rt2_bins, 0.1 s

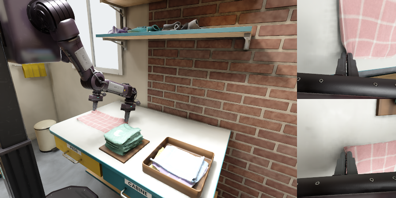R 484 -178 33, -27 0 -96, -96 0 27, 2. L 481 181 30, -26 0 -96, -96 0 26, 2. Base. Camera -250 -861 530, 79 53 -32, 56 -83 1

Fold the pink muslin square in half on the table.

0 128 128 127 128 128 128 255 129 127 127 128 128 128 255 128 128 128
